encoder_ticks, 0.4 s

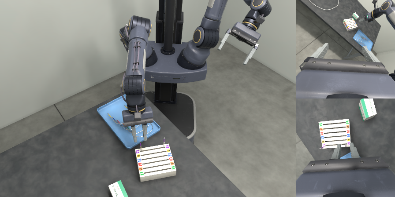R joints -29 61 -41 46 21 62 165, 709 -83 133, 35 10 -93, 28 -96 0, 28. L joints 22 -20 1 110 30 59 134, 388 274 316, 64 -45 -62, -29 -89 34, 110. Torso joints 427. Camera 1297 12 991, -68 -7 -73, -9 100 -1
1721,2744,1580,2566,2285,2754,3927,28,2294,1818,2062,3297,2387,2714,3576,110,427

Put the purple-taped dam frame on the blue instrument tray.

1724,2747,1582,2574,2286,2743,3922,28,2294,1818,2063,3297,2386,2714,3576,110,427
